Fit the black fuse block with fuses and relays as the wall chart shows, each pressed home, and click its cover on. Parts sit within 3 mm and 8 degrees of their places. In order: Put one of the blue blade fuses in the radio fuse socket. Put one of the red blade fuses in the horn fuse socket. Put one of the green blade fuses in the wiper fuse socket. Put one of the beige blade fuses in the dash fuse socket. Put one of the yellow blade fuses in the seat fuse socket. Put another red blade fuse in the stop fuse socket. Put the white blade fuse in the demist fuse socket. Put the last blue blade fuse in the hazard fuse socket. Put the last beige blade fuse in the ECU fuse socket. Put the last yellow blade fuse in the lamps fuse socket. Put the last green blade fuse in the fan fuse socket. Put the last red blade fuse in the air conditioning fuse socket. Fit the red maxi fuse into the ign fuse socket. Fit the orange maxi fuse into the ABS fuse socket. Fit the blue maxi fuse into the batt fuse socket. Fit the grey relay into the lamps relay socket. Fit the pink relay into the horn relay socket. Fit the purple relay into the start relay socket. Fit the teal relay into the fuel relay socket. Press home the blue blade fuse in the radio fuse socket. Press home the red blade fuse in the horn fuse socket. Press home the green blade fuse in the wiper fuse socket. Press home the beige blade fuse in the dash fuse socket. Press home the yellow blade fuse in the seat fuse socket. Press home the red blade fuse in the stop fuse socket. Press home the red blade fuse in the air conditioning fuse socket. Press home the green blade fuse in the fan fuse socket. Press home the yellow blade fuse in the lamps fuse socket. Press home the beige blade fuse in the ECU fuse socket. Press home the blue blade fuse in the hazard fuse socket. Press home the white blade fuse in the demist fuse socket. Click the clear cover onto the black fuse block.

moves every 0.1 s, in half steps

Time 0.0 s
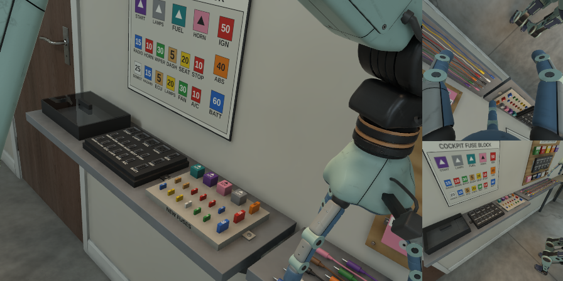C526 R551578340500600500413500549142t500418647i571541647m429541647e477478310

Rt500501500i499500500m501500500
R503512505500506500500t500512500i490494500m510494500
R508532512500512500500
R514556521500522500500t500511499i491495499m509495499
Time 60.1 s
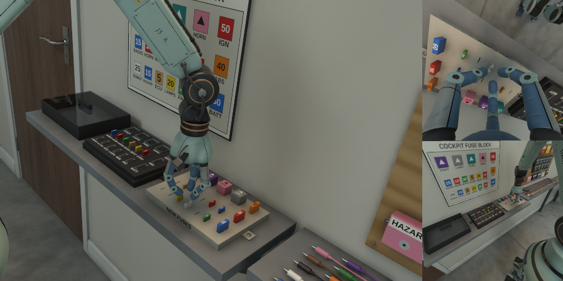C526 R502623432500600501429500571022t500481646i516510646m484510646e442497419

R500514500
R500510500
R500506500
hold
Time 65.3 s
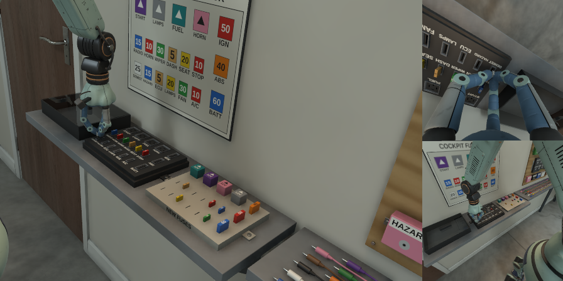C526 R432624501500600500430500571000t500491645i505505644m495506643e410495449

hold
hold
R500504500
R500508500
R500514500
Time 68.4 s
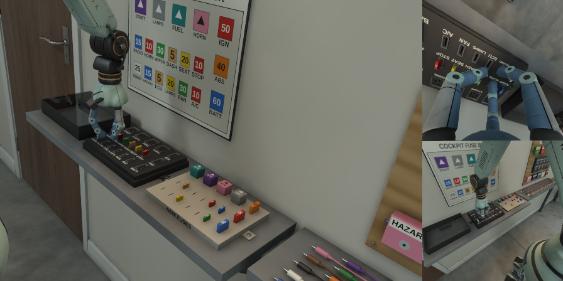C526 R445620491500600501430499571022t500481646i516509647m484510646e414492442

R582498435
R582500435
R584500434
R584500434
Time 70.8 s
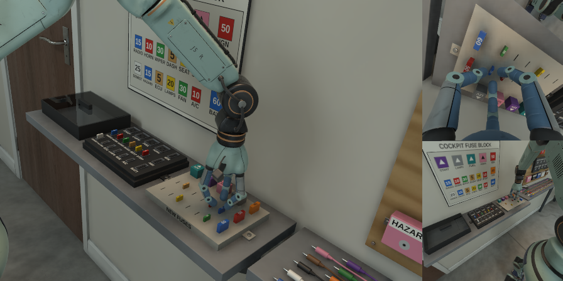C526 R521625430500600500429500571022t500481646i516509647m484510646e453508418

R500508500
R500518500
R500520500
R500516500t500504500i495498500m503498500
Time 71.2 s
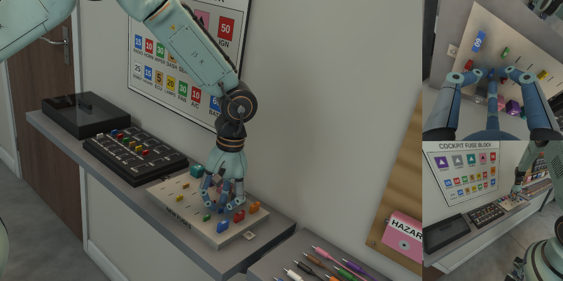C526 R521628430500600500429500571021t500481646i516509647m484510646e454510418

R500510500
R500506500t500504500i495498500m503498500
Rt500504500i495497500m504498500
Rt500504500i495497500m504498500
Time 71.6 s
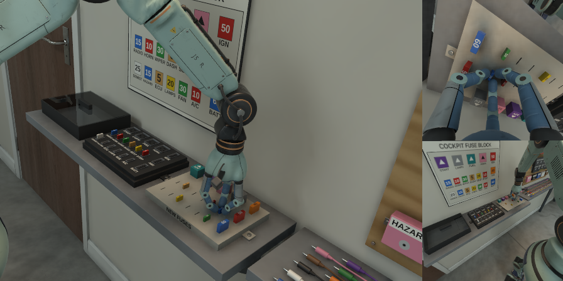C526 R521629430500600500429500571011t500487646i510506647m488507646e455511418

Rt500504500m504498500
Rt500499500i499499499m504497500
Rt500507496i490494494m508495495
Rt500521488i474484480m523486482
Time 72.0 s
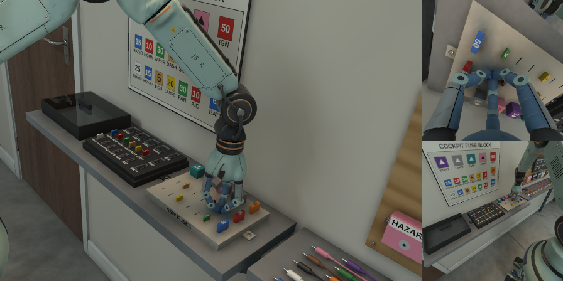C526 R521629430500600500429500571004t500488646i506505646m493505645e455511418

Rt500532477i464478464m533480466
R500498500t500534474i465478461m534479462
R500494500i465478460m534479463
R500480500
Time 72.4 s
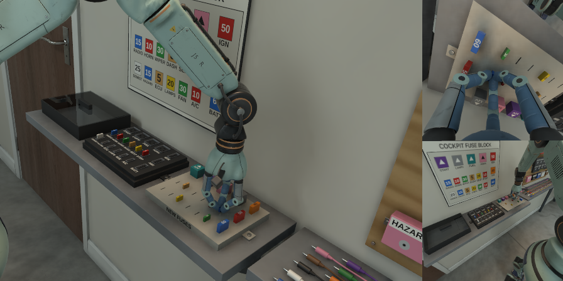C526 R521628430500600500429500571000t500490645i504505645m494505644e455510418

R500470500t500531476i465477460
R500474500
R498484503
R479490517
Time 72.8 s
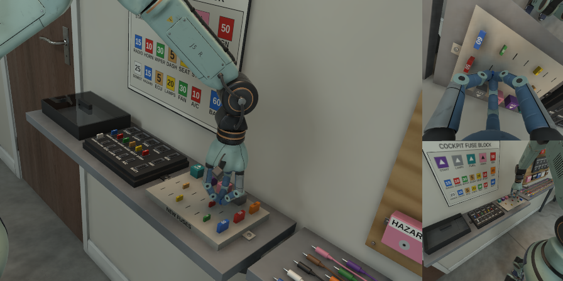C526 R521623431500600500429500571000t500490645i504505645m494505644e453508418

R457494535
R434496550
R420494562
R412494568
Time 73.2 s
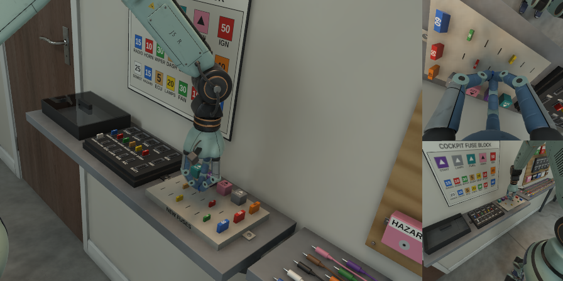C526 R506622442501600500429500571000t500490645i504505645m494505644e445502422

R412494568
R414494567
R412494568
R412496568
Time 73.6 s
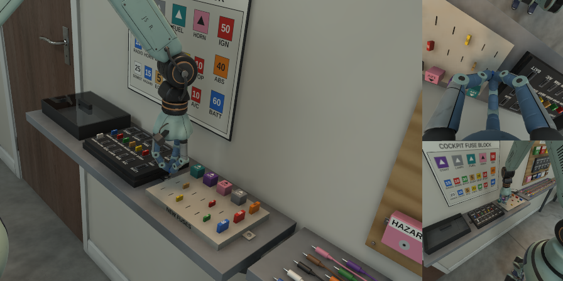C526 R487621457501600500429501571000t500490645i504505645m494505644e434495429

R414496567
R414496569
R415496568
R415496568
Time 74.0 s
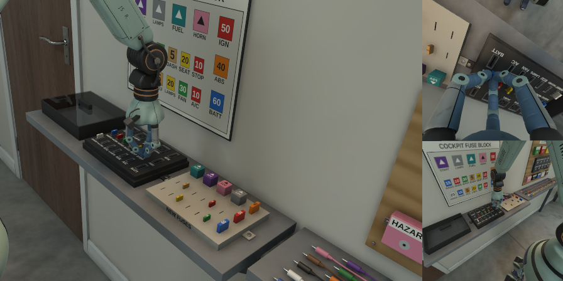C526 R468620472501600500429501571000t500490645i504505645m494505644e424492434

R414498567
R412500568
R416500566
R419500563
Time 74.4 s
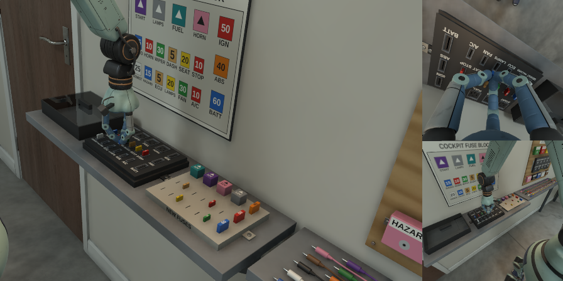C526 R449620486501600500429501571000t500490645i504505645m494505644e416491439

R425502558
R444504545
R462504531
R480508515
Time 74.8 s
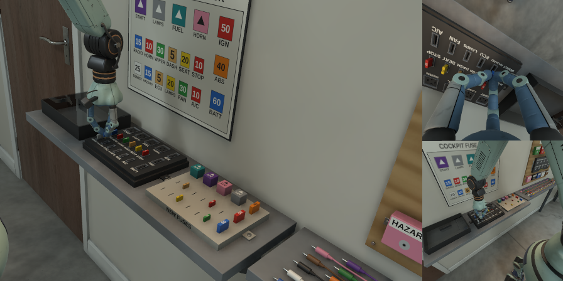C526 R438621495500600500429500571000t500490645i504505645m494505644e411492444

R493512505
R500514500
R500512500
R500510500
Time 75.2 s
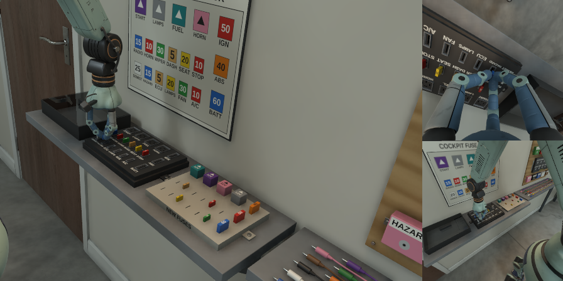C526 R438623495500600500429500571000t500490645i504505645m494505644e412493446

R500506500
hold
hold
R500504500
R500508500
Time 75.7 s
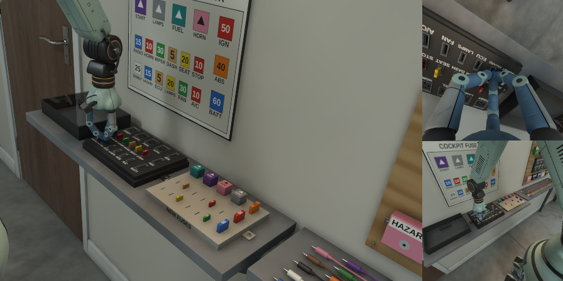C526 R438624495500600500429500571000t500490645i504505645m494505644e412494446

R500514500
R500518500
R500522500
R500524500
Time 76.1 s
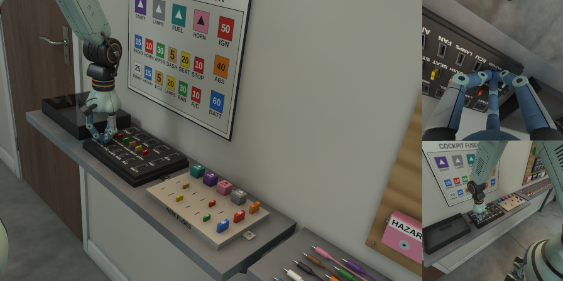C526 R438626495500600500429500571000t500491644i504505644m495505643e413495447

R500522500
hold
hold
R500512500t500517490i479486484m520487485
